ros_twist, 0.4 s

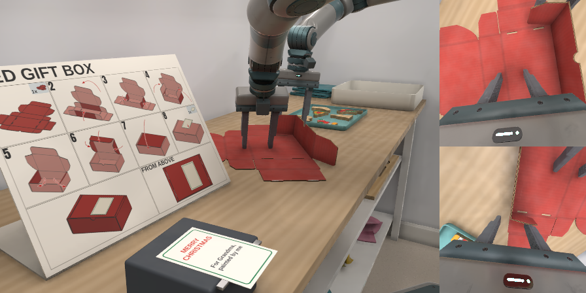R 578 -125 36, 7 3 -100, 90 43 7, 67. L 622 66 18, 16 -34 -92, -90 -43 0, 60. Base. Camera 299 1039 315, 39 -87 -29, -91 -41 0

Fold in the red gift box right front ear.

right_twist: {linear: {x: -0.051, y: 0.108, z: 0.001}, angular: {x: 0.02, y: 0.01, z: 0.00}}
right_gripper: {position: 0.037}
left_twist: {linear: {x: 0.000, y: 0.000, z: 0.000}, angular: {x: 0.00, y: 0.00, z: 0.00}}
left_gripper: {position: 0.060}
cmd_vel: {linear: {x: 0.000, y: 0.000}, angular: {z: 0.000}}
